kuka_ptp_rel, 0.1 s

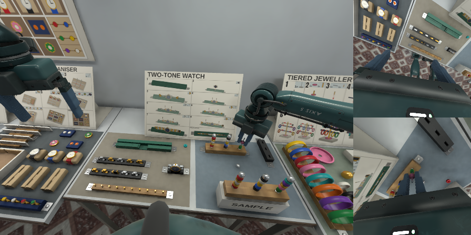R joints 79 63 -86 105 -96 87 91, 438 -312 72, -1 0 -100, -76 -65 1, 15. L joints 114 57 -88 108 -71 106 -126, 403 259 289, 1 0 -100, 0 -100 0, 110. Torso joints 315. Base. Camera 114 -10 493, 76 -9 -64, -11 -99 0

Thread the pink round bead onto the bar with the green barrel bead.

R: PTP_REL {A1 -0.49, A2 -0.06, A3 -0.20, A4 -0.16, A5 -0.38, A6 -0.56, A7 -0.05}
R: GRIP(10.2)
